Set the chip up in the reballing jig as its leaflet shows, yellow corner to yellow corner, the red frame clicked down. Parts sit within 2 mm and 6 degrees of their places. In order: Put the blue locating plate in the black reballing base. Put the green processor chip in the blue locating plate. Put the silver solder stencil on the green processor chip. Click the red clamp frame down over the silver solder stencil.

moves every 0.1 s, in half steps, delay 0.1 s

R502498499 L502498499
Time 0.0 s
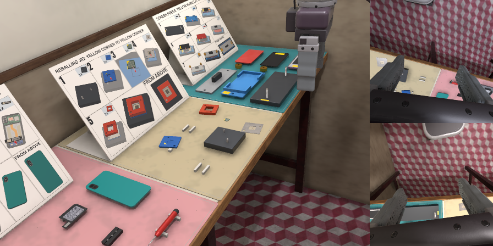C530 R617576474501600500455500411094e667475456 L551569402500600501455500411094e607478379

B504500496
B514499487
B527498474
B539496462
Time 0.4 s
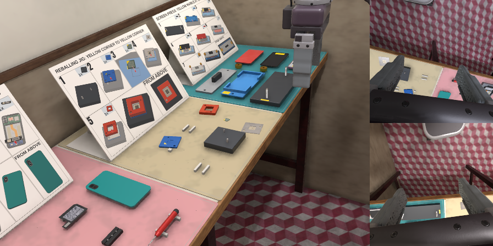C530 R617576477500600500453500412094e666475457 L549568406499600501453501412094e604478381

B549495453
B556494446
B559493442
L504498501 B559493442
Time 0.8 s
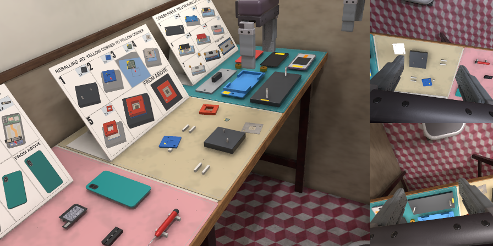C530 R608576497501600500440500420094e656475468 L531569437500600501440501420094e585478401

B556494445
B550495451
B541496460
B529497472
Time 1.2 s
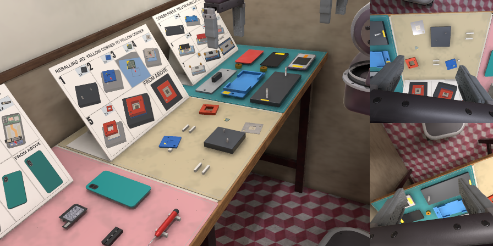C530 R604576519501600499428500430094e647475483 L518569473500600500428500430094e566478429

B516499485
hold
hold
hold
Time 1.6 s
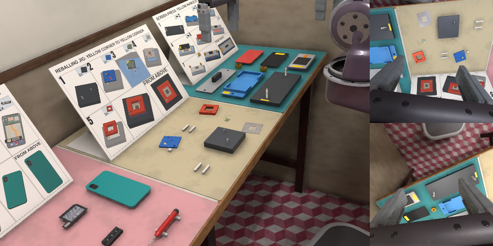C530 R605576524501600499426500433094e645475488 L517569481500600501426500433094e560478439

hold
hold
hold
hold
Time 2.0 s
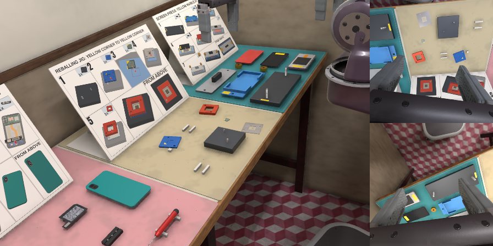C530 R604576524501600499426500433094e644475488 L516569481500600501426500433094e560478439

hold
hold
hold
L493508496500506500500
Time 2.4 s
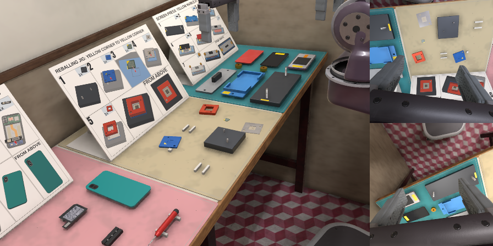C530 R604576524501600499426500433094e644475488 L516569481500600501426500433094e560478439

L481520491500512500492
L466540486500522500500
L449558482500532500485
L434574476500538500500
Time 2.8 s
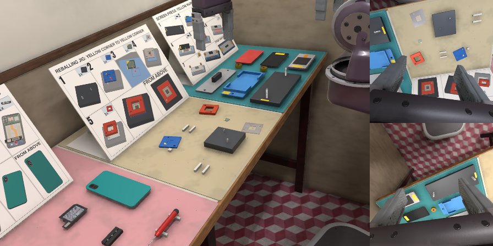C530 R604576524501600499426500433094e644475488 L511575479501600500418501443079e556480440

L426584474500540500494
L422588473500540502500
L423588471501540502493
L425588472501540502500
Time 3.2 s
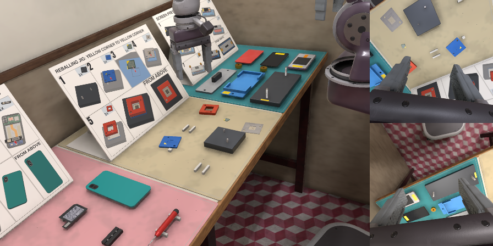C530 R604576524501600499426500433094e644475488 L494594474501600500405501470066e540490445

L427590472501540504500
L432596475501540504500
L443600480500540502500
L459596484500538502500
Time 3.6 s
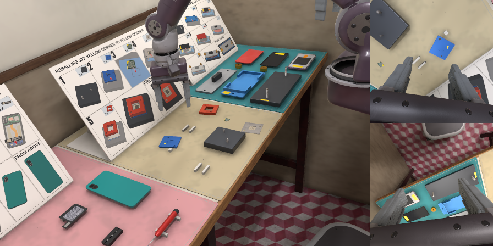C530 R604576524501600499426500433094e644475488 L479615468501600500400501500066e524506446

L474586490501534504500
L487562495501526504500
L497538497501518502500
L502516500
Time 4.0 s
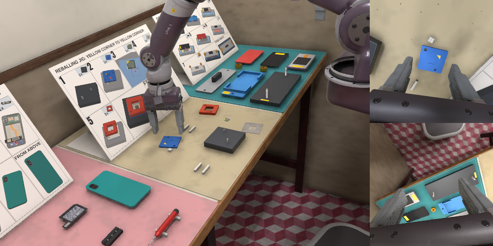C530 R604576524501600499426500433094e644475488 L473631466501600500402501522066e516522447

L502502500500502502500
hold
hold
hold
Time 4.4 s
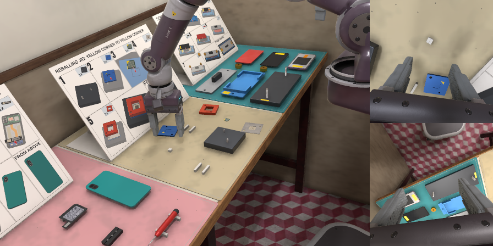C530 R604576524501600499426500433094e644475488 L473632466500600500403500524066e515523447

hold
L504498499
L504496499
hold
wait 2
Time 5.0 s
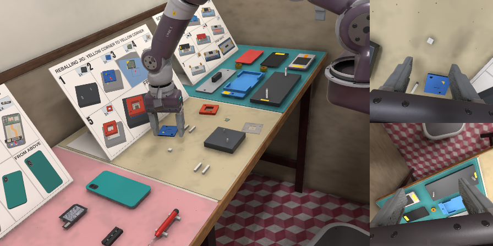C530 R604576524501600499426500433094e644475488 L473632466500600500403500524066e515523447

L502494499
L502488500500498500500
L500482508500488500500
L500480518500472500500
L499482529500448502500
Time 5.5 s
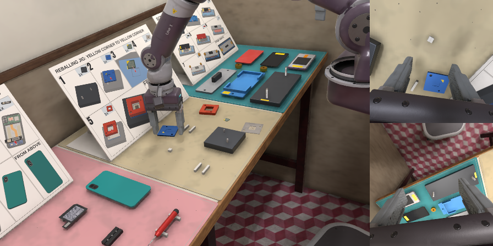C530 R604576524501600499426500433094e644475488 L473630467500600500402500521066e516522447

L495488536500428502500
L495492540500416500500
L496496540500412500500
L497502538500410502500
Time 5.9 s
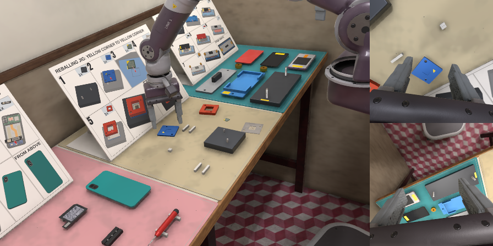C530 R604576524501600499426500433094e644475488 L472628473500600500402500479066e517523451

L497508536501410502500
L497516528502412500500
L500522516500420500500
L500518508500440500500
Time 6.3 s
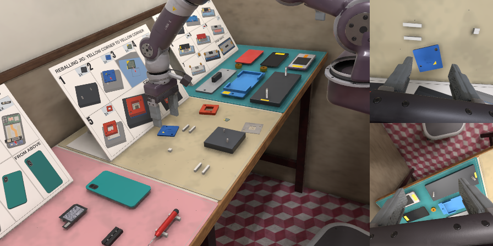C530 R604576524501600499426500433094e644475488 L471630482500600500443500418066e517528455

L501510502501462502500
L502502499501480502500
hold
L500498500
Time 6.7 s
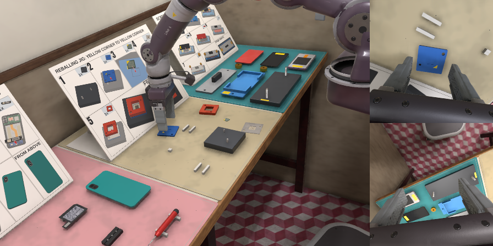C530 R604576524501600499426500433094e644475488 L471633483500600500473500404066e516530456

hold
L502500500
L502514499
L504528499
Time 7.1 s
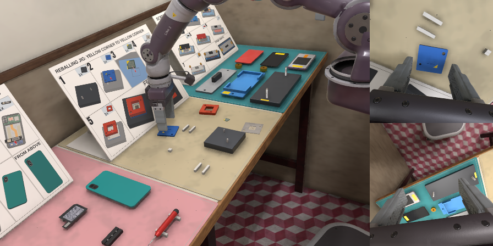C530 R604576524501600499426500433094e644475488 L471633483500600500473500404066e516531456

L504526501
L502518500
L502512499
L502506499
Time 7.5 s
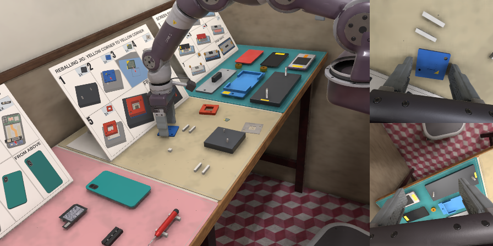C530 R604576524501600499426500433094e644475488 L471639483500600500473500404066e515535457

hold
hold
L500498500500500500479
hold
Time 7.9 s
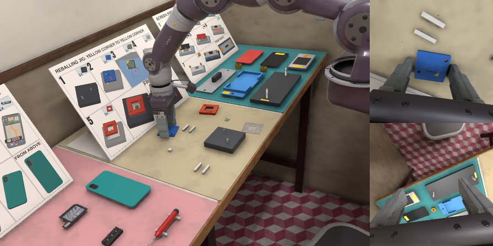C530 R604576524501600499426500433094e644475488 L471640483500600500473500404066e515536457

L502498499
hold
hold
hold
L502486500
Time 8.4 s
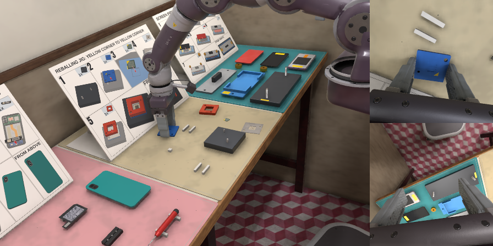C530 R604576524501600499426500433094e644475488 L471640483500600500473500404055e515536457

L504472499
L514448493500502500500
L528434484500506500500
L557440468500510500500
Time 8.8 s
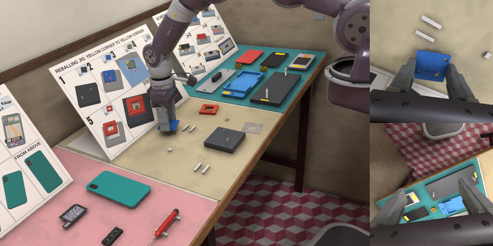C530 R604576524501600499426500433094e644475488 L473632482499600500472500404055e517530456

L583458454499514498500
L598476445499516498500
L602492442499518498500
L602500442499518498500
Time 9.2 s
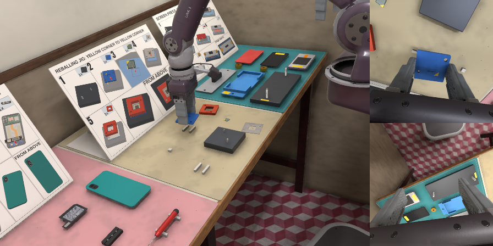C530 R604576524501600499426500433094e644475488 L490625473499600501462500407055e524513452

L600502444499518498500
L590506450499518498500
L578512457500516498500
L555516470500512498500
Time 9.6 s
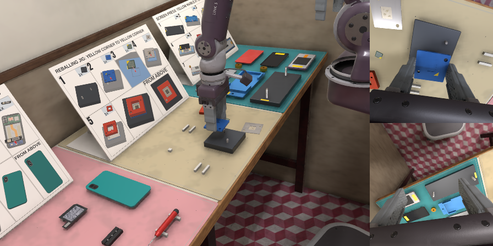C530 R604576524501600499426500433094e644475488 L510627461499600500450500413055e532505448

L528516484
L512510493498502500500
L505502497
L502498499500502500500
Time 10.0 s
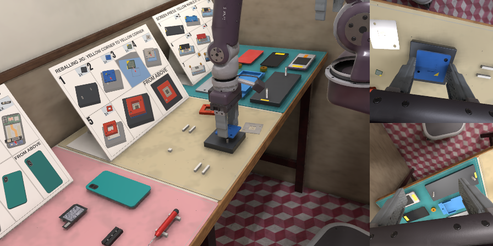C530 R604576524501600499426500433094e644475488 L516630458500600500447500416055e532505448

hold
hold
L497502503
L492504506
